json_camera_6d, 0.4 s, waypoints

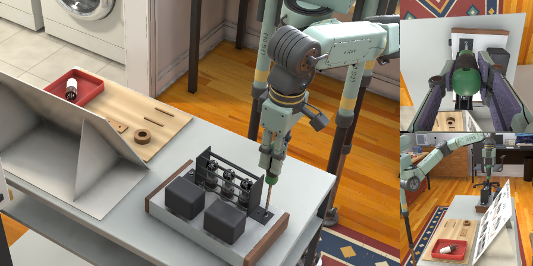R 149 47 1200, -4 76 65, -57 51 -64, 31. Base. Camera 1037, 4 -76 -65
{"arm": {"position": [0.149, 0.047, 1.200], "rotation": [0.820, 0.397, -0.411, -0.570, 0.513, -0.642], "gripper": 0.031}, "base": [0.000, 0.000, 0.000]}

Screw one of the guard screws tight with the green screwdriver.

{"arm": {"position": [0.147, 0.049, 1.200], "rotation": [0.113, 0.652, -0.750, -0.992, 0.037, -0.118], "gripper": 0.019}, "base": [0.000, 0.000, 0.000]}
